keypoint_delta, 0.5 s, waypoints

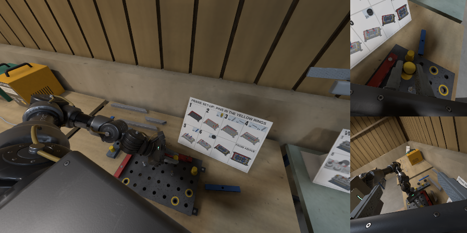R 291 132 231, -90 11 43, 44 23 87, 110. L 1 554 280, 79 62 -1, -2 0 -100, 24. Base. Camera 727, 0 72 70, 100 0 0

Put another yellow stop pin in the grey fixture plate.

R500500500 L561533428486499471496499422
